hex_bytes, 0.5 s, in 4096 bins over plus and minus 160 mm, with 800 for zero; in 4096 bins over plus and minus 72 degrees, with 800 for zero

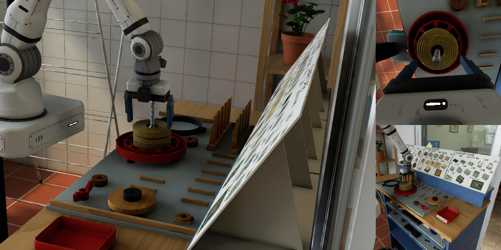R -83 470 1367, 5 99 15, 96 -1 -29, 110. Base. Camera 604, 2 33 94, 100 -6 0

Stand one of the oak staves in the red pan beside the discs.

9EA90D3787F97D58015D1800800800
